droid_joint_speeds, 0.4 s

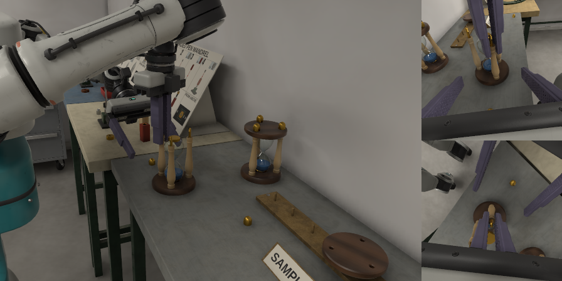R joints 113 7 -107 88 114 -78 142, 433 18 117, 0 0 -100, 92 39 0, 13. L joints 87 59 -108 109 -36 33 -77, 438 64 74, 8 -86 -50, -100 -9 0, 128. Torso joints 372. Base. Camera 65 -721 453, 53 76 -38, 83 -56 4

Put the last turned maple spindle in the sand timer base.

[0.00, 0.00, 0.00, 0.00, 0.00, 0.00, 0.00, 0.75, 0.00, 0.00, 0.00, 0.00, 0.00, 0.00, 0.00, 0.00, 0.000, 0.000, 0.000, 0.000]
